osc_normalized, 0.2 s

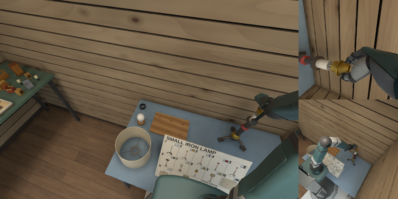R 589 -226 1120, 25 -64 -73, 93 36 1, 31, tips 16 24 124, 24 69 125, 6 69 125. Base. Camera 12 197 1693, 60 20 -78, 32 -95 0

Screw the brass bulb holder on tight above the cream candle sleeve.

[0.001, -0.003, -0.028, 0.024, 0.011, -0.015, 0.67, 0.000, 0.000, 0.000, 0.000, 0.000, 0.000, 0.000, 0.000, 0.000, 0.000, 0.000, 0.000]
